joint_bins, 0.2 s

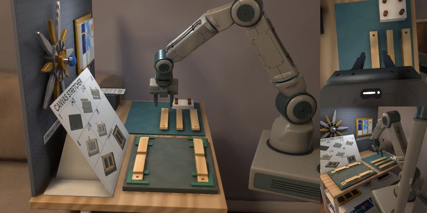R joints -25 27 -23 107 -23 44 -88, 568 -36 880, 14 -42 -89, -94 -33 1, 50. Torso joints 408. Camera 60 1344 1386, 33 -88 -33, -93 -36 2

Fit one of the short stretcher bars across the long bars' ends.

131 132 128 130 128 121 128 117 128
